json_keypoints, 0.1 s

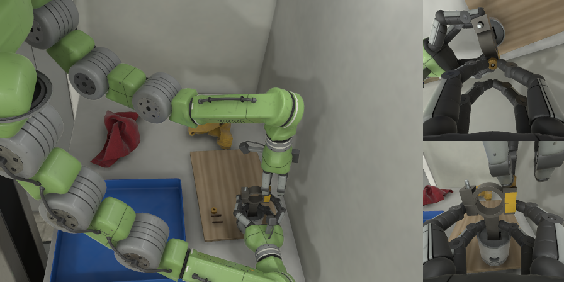R 583 -129 121, 6 99 -9, 100 -6 0, 66, tips 17 -46 146, 18 37 145, -18 14 145, -18 -19 147. L 620 -131 188, 14 -6 -99, 41 91 0, 10, tips 20 11 145, 18 -14 146, -18 -5 145, -18 4 145. Base. Camera 275 -760 1011, 18 69 -71, 98 -15 10
{"right": {"points": [575.6, -248.2, 132.6, 539.7, -126.3, 121.2, 626.0, -131.5, 121.4], "thumb": [17.3, -45.5, 146.5], "index": [18.4, 37.0, 145.3], "middle": [-18.4, 14.0, 144.7], "ring": [-18.4, -19.5, 146.6]}, "left": {"points": [603.3, -123.6, 306.9, 626.3, -117.6, 188.3, 614.2, -144.8, 188.3], "thumb": [20.4, 11.5, 145.1], "index": [18.4, -14.3, 145.6], "middle": [-18.4, -5.4, 144.9], "ring": [-18.4, 3.7, 145.0]}, "base": [0.0, 0.0, 0.000]}

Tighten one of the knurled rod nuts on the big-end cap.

{"right": {"points": [575.2, -248.4, 129.0, 546.1, -127.1, 117.1, 617.9, -131.2, 117.1], "thumb": [18.0, -12.6, 139.9], "index": [26.4, -3.0, 130.3], "middle": [-11.4, -21.0, 120.8], "ring": [-11.4, 18.6, 126.6]}, "left": {"points": [604.2, -124.2, 307.0, 625.1, -125.7, 188.4, 614.4, -142.5, 188.4], "thumb": [18.8, -15.6, 129.0], "index": [19.4, 25.7, 119.1], "middle": [-18.4, 32.0, 116.4], "ring": [-18.4, -33.6, 115.5]}}
